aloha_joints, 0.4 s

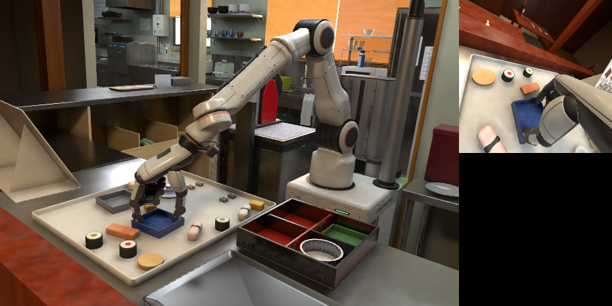R joints 11 24 102 -48 30 52, 703 -174 962, 0 -1 -100, 78 -63 0, 44, tips 22 22 177, 22 113 179, 9 62 106, -14 57 94, -30 56 85. Torso joints 531. Base. Camera 1295 524 1407, -75 -60 -28, -64 77 5
[0.200, 0.413, 1.778, -0.829, 0.523, 0.901, 0.32, 0.022, 0.022, 0.177, 0.022, 0.113, 0.179, 0.009, 0.062, 0.106, -0.014, 0.057, 0.094, -0.030, 0.056, 0.085, 0.531, 0.000, 0.000, 0.000]

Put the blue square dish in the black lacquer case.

[0.196, 0.407, 1.790, -0.844, 0.521, 0.918, 0.77, 0.022, -0.020, 0.172, 0.021, 0.152, 0.173, 0.009, 0.062, 0.106, -0.014, 0.058, 0.094, -0.030, 0.055, 0.084, 0.531, 0.000, 0.000, 0.000]
